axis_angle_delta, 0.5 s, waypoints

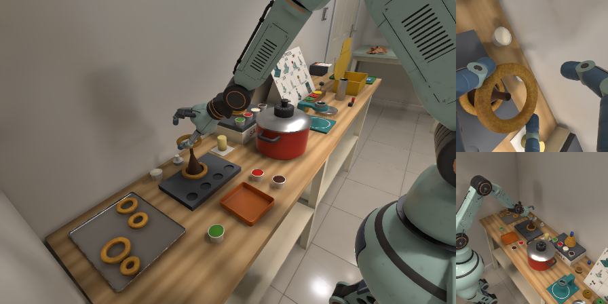R 644 72 185, 76 16 -63, 47 -81 36, 83, tips 0 -52 147, 38 22 146, -46 27 147. Base. Camera 114 500 545, 53 -64 -55, -79 -61 -5

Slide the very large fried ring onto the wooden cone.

position: 0.3 -0.8 -0.9; rotation: -0.75 -0.27 -0.61 0.2; gripper: 6.8; thumb: 0.0 0.7 0.0; index: 0.0 0.0 0.0; middle: 0.7 -0.8 0.0
base: 0.0 0.0 0.0
